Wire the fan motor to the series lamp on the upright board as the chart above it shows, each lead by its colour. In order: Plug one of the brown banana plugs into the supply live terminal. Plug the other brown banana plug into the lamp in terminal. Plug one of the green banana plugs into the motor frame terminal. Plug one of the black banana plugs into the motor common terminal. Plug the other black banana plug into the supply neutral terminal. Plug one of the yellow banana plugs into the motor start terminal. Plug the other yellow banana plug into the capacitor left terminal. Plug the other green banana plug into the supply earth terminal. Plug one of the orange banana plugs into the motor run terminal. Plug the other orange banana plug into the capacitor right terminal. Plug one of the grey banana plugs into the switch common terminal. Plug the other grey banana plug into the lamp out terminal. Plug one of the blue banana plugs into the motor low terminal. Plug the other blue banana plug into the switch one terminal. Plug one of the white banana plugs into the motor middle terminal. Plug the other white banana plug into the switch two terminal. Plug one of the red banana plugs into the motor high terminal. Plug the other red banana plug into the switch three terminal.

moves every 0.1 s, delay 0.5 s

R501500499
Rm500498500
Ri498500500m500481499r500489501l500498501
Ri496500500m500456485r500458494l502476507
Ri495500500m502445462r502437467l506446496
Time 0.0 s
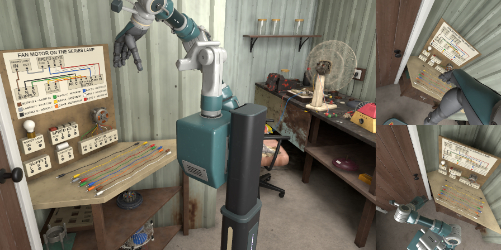C521 R452531469500600499424500565096t515488623i521606624m504606625r487607622l472604602e509516519

Rm502459456r503449447l507439468
Ri498500500m502482469r502477457l505461455
Rl501489465
Rm500499494l500500486
Ri500499500m500500495r500501495l500501493
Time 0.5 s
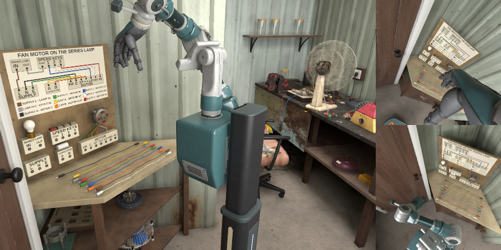C521 R452531469500600499424500565086t515488623i518605624m504572617r487577620l473589608e509516519

R501502498t500506501i500494501
R501505498t500511501i500489501e504498501
R501505499t500512501i500486498e505498501
Rt500511499i499486492
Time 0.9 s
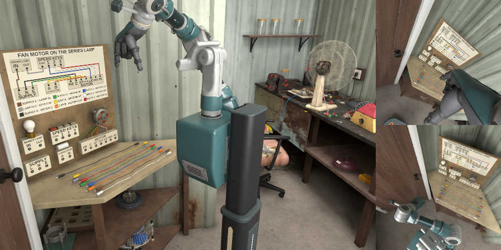C521 R452531469500600499424500565072t515488623i516605624m506543578r490539571l478538563e509516519

Rt500511494i500486485
Rt500512485i501489485
Rt500511484i501490491
Rt500509488i501490497
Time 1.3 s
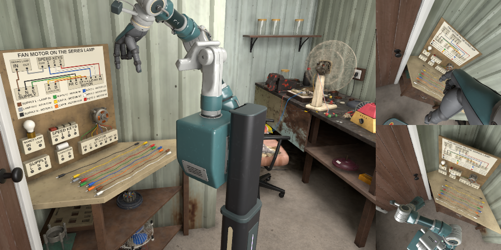C521 R452532469500600499424500565059t515496624i516596625m506543574r490540566l478539559e510516519

R501500498t501511495i501489500
R502500497t502510498i501495500
Rt501509500i500498500
Rt500504498i501494497m500500499r500500499l501501499
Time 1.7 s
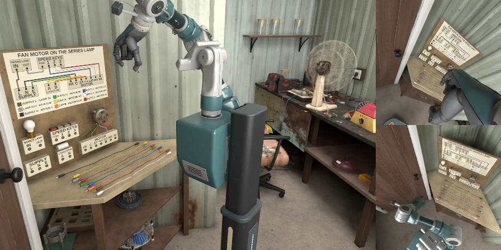C521 R452532469500600499424500565034t516512615i516577609m506543574r490540566l478539559e510516519

Rt499496500i500497500m500500501r501500500l501500500
Rt500499500m500500501r501500500
Rt501502501r500500501l500500501
Rr499500500
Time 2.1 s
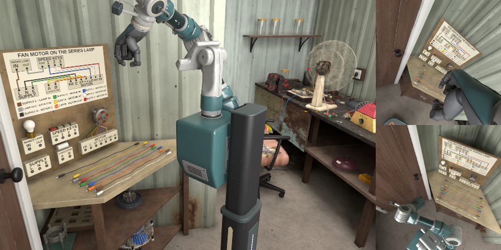C521 R452532469500600499424500565016t517524606i517567608m506543574r490540566l478539559e510515519

Rt501503499i501496498 B500500502
Rt501511495i502488494m500500497r500500497l500500498 B502501508
Rt500502500i500501500m500501500r500500499l501500500 B504502517
Rt500499501i499504502r500500501l500500501 B507503526
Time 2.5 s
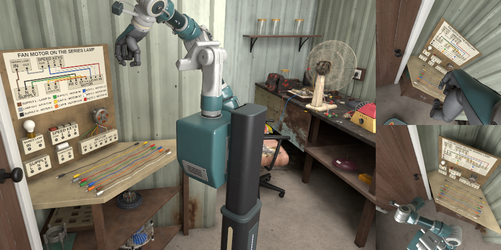C521 R452532469500600499424500565014t517525606i517565608m506543574r491540566l479539559e510515519

Rr500500501l500500501 B509503536
Rm500500501 B511504544
Ri500501500 B513506552
B515507559
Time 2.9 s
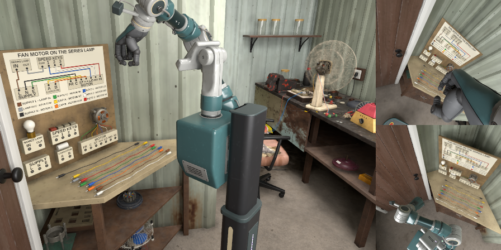C521 R452532468500600499423500564003t518533604i519558605m506543573r490540565l479539559e510515519

B516507565
B517508570
B518509575
B519509578
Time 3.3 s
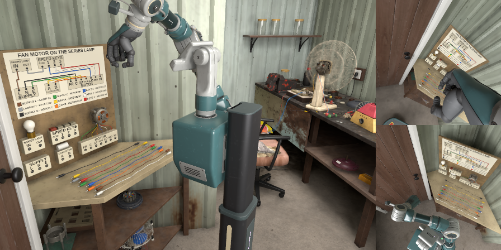C521 R448532460500600499416500555010t518530606i518564608m506544574r490540566l479539560e500515518

B519509580
B519509581
B519509581
B519509580
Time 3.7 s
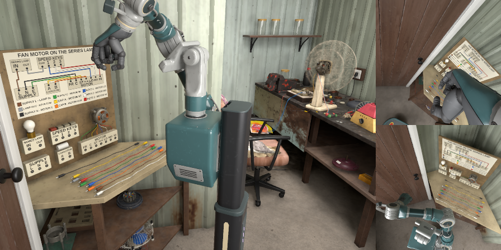C521 R442532446500600499407500537010t518529606i518565608m506544575r490540566l479539560e483515513

B519509577
B518509574
B517508570
B516507564
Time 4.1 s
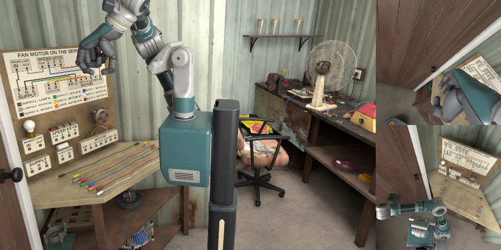C521 R440532427500600499401500513010t518529606i518565608m506544575r490540566l479539560e464515502

B514506558
B512505551
B510504543
B508504534
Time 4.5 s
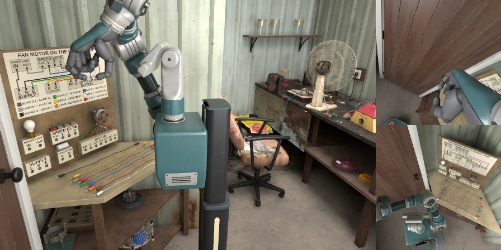C521 R443532409501600499401500490010t518529606i518565608m506544575r490540566l479539560e449515488

B506503525
B504502516
B502500507
hold
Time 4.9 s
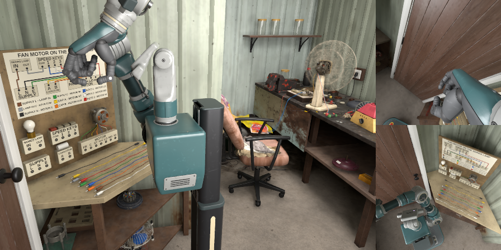C521 R447532397501600499404500473010t518529606i518565608m506544575r490540566l479539560e439515474

hold
hold
hold
hold
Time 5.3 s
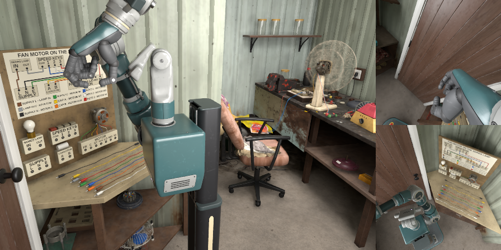C521 R450532392501600499406500467010t518529606i518565608m506544575r490540566l479539560e436515468

R502498500
R502493500e500494500
R502487500e500486500
R502480500e500480500
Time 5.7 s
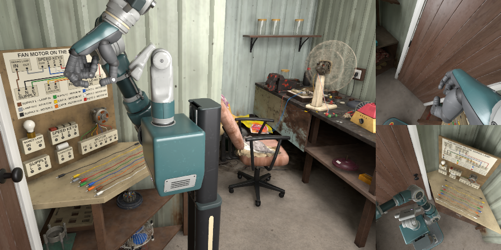C521 R450532392501600499406500467010t518529606i518565608m506544575r490540566l479539560e435515468

R502475500e502478500
R502475500e502478500
R502477500e501479500
R501479500e499480500
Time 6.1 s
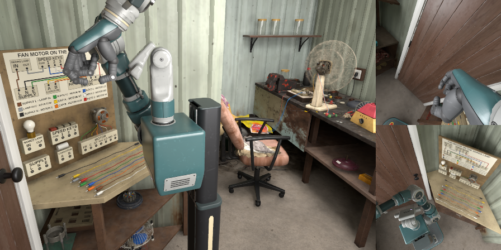C521 R450530392501600499406500467010t518529606i518565608m506544575r490540566l479539560e436515468

R501480500e499480500
R501480500e499480500
R502480500e500479500
R502479500e500479500
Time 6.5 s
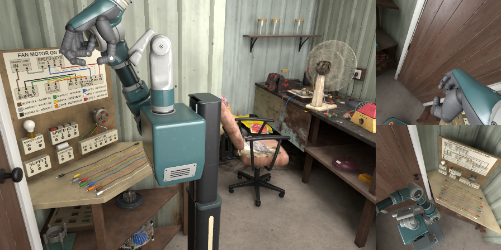C521 R450520392501600499406500467010t518529606i518565608m506544575r490540566l479539560e436505468

R502480501e500479500
R502484501e498480501
R501491500e497485501
hold
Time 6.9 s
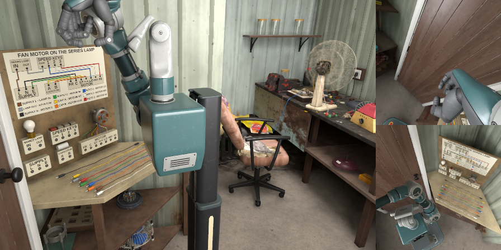C521 R450510392501600499406500467010t518529606i518565608m506544575r490540566l479539560e436494467

hold
hold
hold
hold
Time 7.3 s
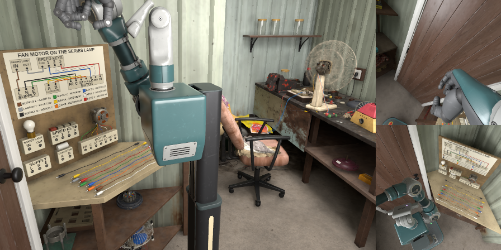C521 R450503392501600499406500467010t518529606i518565608m506544575r490540566l479539560e436488468

R498507490499499490500e495502498
R494515478498499479500e489506495
R489522469498500470500e484509493
R487525464497500464500e481512491
R489524464496502462500e476516489
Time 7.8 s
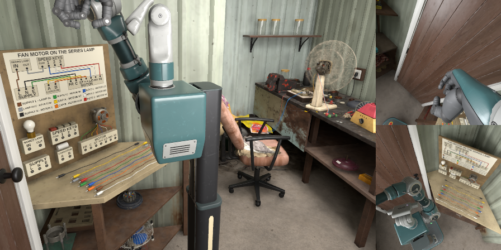C521 R449503392501600499406500467010t518529606i518565608m506544575r490540566l479539560e435486468

R492521468496503462500e467525485
R496517473497503462500e460533484
R498514477497503461500e462534488
R502507484498503461500e467531494
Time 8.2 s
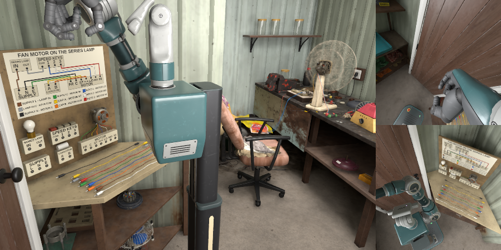C521 R448509384527596498409525466010t518529606i518565608m506544575r490540566l479539560e431488466

R506500492499502462500e467532499
R508493502499501462500e469529506
R508488509500499462500e470529511
R507483516501498463500e470533512
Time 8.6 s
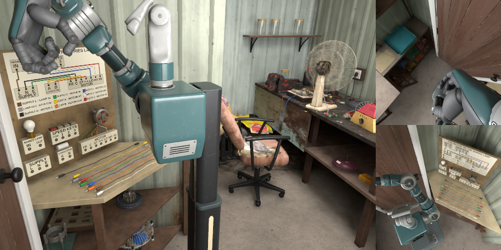C521 R446517370575566492436569466010t518529606i518565608m506544575r490540566l479539560e418498459

R506481520502496463500e470539512
R503482522502494462500e471546510
R499483522502493461500e473551508
R492485522502493462500e477555507
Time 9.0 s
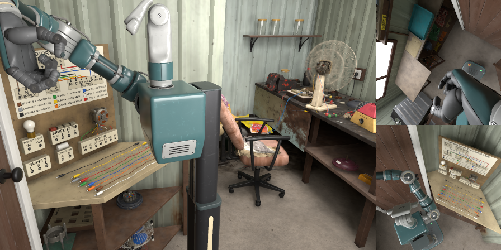C521 R448515365598513489484593466010t518529606i518565608m506544575r490540566l479539560e404511459

R486487523503492462500e481559508
R478489526503492463500e485560510
R471490531502492463500e489559514
R462491543501491464500e492561524
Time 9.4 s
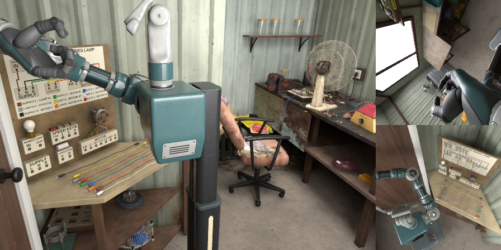C521 R449506373591458494538587470010t518529606i518565608m506544575r490540566l479539560e392527464

R454493557500489464500
R447496575498488466500
R446499589497487468500e507558559
R451502595495487472500e513549565
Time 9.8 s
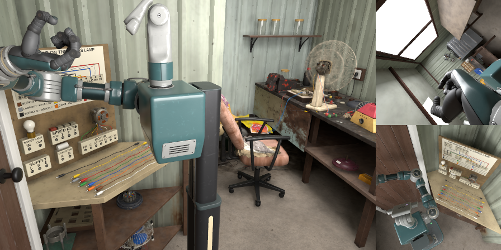C521 R441498383554416499582553480010t518529606i518565608m506544575r490540566l479539560e383552468

R457506597493487476500e519537570
R461511597492486477500e527528575
R464515598491484478500e536521579
R467522599490483478500e548514584
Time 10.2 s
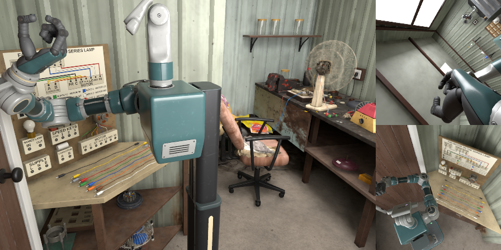C521 R418495407503400502600503495010t518529606i518565608m506544575r490540566l479539560e381579482

R470527595490484479500e559501587
R478526574491488484500e555488572
R486522552493492488500e546480553
R489521541494493490500e541471542
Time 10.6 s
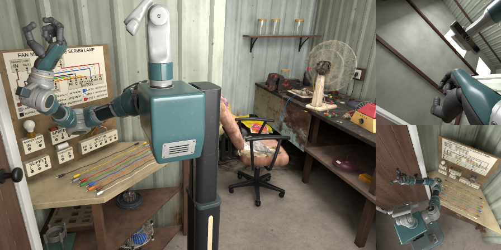C521 R394499455459409505590461519010t518529606i518565608m506544575r490540566l479539560e393598523

R489521540494494491500e541456542
R492519537494495492500e536438537
R496517529495496493500e524422523
R498515520496496495500e514421511
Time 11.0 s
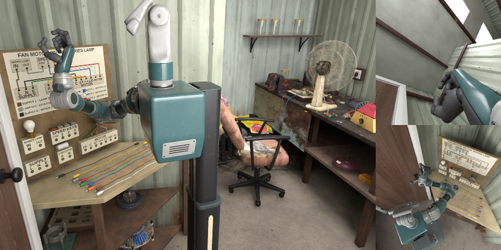C521 R381509489437422503572443540010t518529606i518565608m506544575r490540566l479539560e412596549

R498514518496497496500e512442504
R499514521496498496500e515466502
R499516522496498496500e517482504
R500515522496497496500e519489505
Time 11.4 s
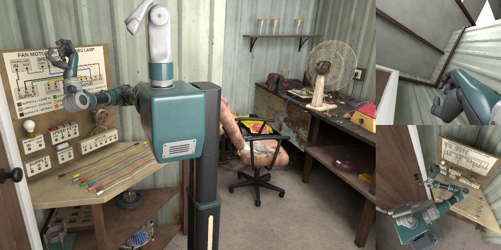C521 R376519506426432500558437551010t518529606i518565608m506544575r490540566l479539560e429577567

R500515521496496495500e519490504
R501518522496496494500e521490504
R505527527495495493500e525489504
R509535532493493492500e527486503
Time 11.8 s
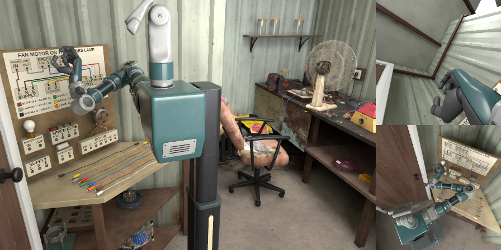C521 R374526514422438499550435557010t518529606i518565608m506544575r490540566l479539560e434553570

R511539535493493491500e527484502
R516545537491491489500e525481499
R529558543487489485500e527474497
R545568548483487481500e524470493
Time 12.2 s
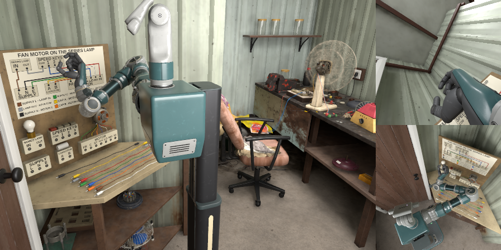C521 R373534525417444497542435563010t518529606i518565608m506544575r490540566l479539560e443548572

R559568546479486477500
R564563541476487473500e515466487
R562555533475489471500e510468486
R557548526475491471500
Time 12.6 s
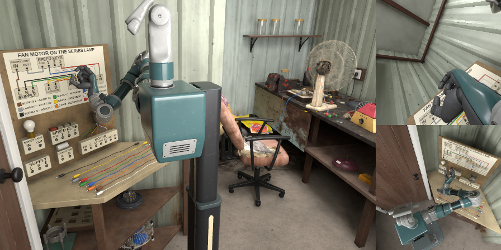C521 R377551540411455492525438574010t518529606i518565608m506544575r490540566l479539560e454541573

R552541521475493470500
R547536517476494471500
R544529512478496474500
R539522509481498477500
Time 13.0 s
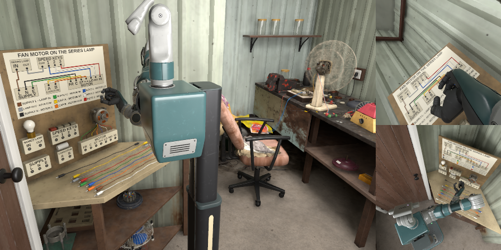C521 R400581560403483483491460591010t518529606i518565608m506544575r490540566l479539560e462528569

R532514506485499481500
R523508503490500487500
R511503501
R502501499499500498500
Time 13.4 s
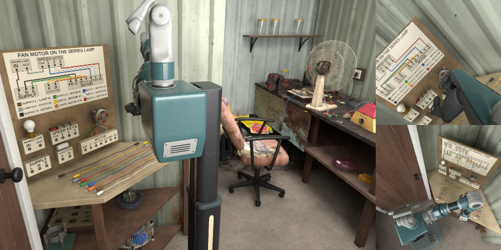C521 R423601570405516472472503596010t518529606i518565608m506544575r490540566l479539560e460517563

hold
hold
hold
hold
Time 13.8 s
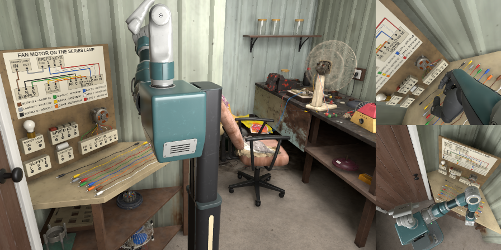C521 R438608574413534465476533591010t518529606i518565608m506544575r490540566l479539560e453514561

R498499498
R497499497
hold
hold
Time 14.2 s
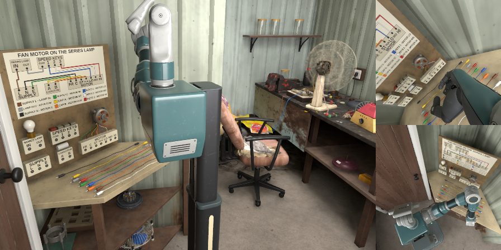C521 R439609574414536464476534591010t518529606i518565608m506544575r490540566l479539560e453514560

R500500499
hold
hold
R499501499500499500500
R497503498500498499500
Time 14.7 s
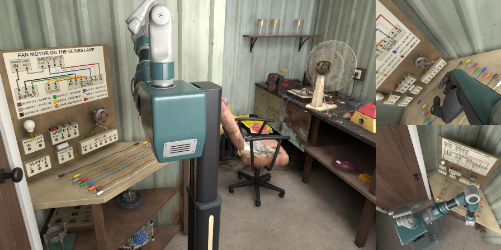C521 R438609573414536464476534591010t518529606i518565608m506544575r490540566l479539560e453514560

R494506498499497498500
R491508497499496496500
R488511496499495495500
R485513496499494494500
R483516495499493493500
R482518495500491492500e485505499
R480520493500490491500e483506499
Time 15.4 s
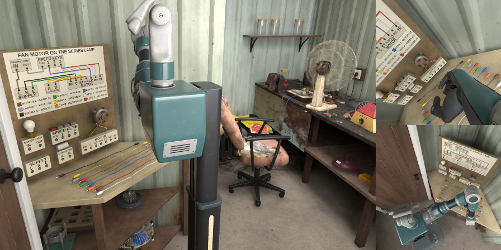C521 R437610573415537462474535590010t518529606i518565608m506544575r490540566l479539560e452514560

R478522492500490490500e484505499
R477524491500489490500e484506500
R477526490501488489500e483507499
R476527489501487488500e484508499
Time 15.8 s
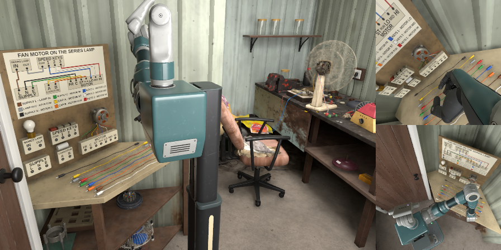C521 R430617571424544452469539586010t518529606i518565608m506544575r490540566l479539560e446515560

R475527487502487488500e482508498
R474528487503487488500e481509498
R474528485504487488500e481511498
R474527485504487488500e482511498
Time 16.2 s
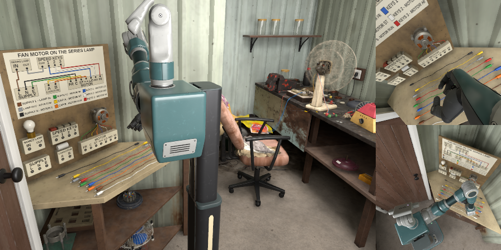C521 R422626568437552442462544581010t518529606i518565608m506544575r490540566l479539560e441517559

R474526484505488488500e482512498
R474526484506488489500e482513498
R473524483506488490500e483514498
R473522482507489491500e484515498
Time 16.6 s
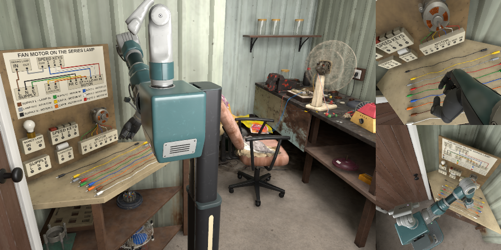C521 R411641562463565433454550574010t518529606i518565608m506544575r490540566l479539560e432521558

R474520482507490491500e485515498
R474518482507490492500e486515499
R474516483508491493500e487515499
R475513483508492494500e488515498
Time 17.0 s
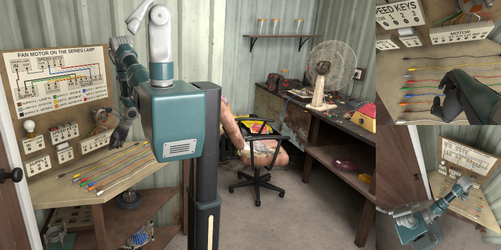C521 R401651556485573433450553569010t518529606i518565608m506544575r490540566l479539560e426525557

R476510483508493495500
R477508483507495495500
R479506484507496496500e492515500
R480503486507496497500e493514500
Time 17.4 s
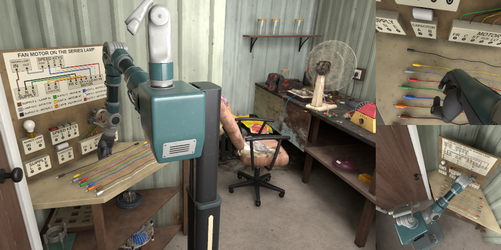C521 R390661549506580440447553566010t518529606i518565608m506544575r490540566l479539560e419530556

R481500488507497497500e495513501
R482499489506498497500e495514501
R484498490506499498500e496512501
R486497492505500498500e497511501
